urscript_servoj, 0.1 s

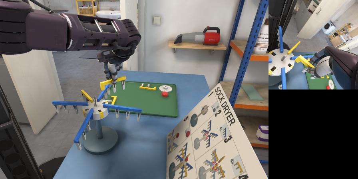R joints 99 103 -112 110 121 -71 -89, 287 -365 258, 4 0 -100, 7 100 0, 4, tips 12 30 104, 20 46 105, 5 47 105, -8 35 47, -18 35 43. Torso joints 853. Base. Camera 22 -865 556, 50 70 -52, 81 -59 -1
servoj([1.7194, 1.7919, -1.9586, 1.9216, 2.1186, -1.2379, -1.5499])
rq_move(243)
set_thumb([0.012, 0.030, 0.104])
set_index([0.020, 0.046, 0.105])
set_middle([0.005, 0.047, 0.105])
set_ring([-0.008, 0.035, 0.047])
set_little([-0.018, 0.035, 0.043])
set_torso([0.853])
set_base([0.000, 0.000, 0.0000])

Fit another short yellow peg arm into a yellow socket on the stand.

servoj([1.7132, 1.7670, -1.9679, 1.9148, 2.1185, -1.2444, -1.5918])
rq_move(255)
set_thumb([0.014, 0.042, 0.100])
set_index([0.019, 0.040, 0.103])
set_middle([0.004, 0.042, 0.103])
set_ring([-0.008, 0.034, 0.047])
set_base([0.000, 0.000, 0.0002])
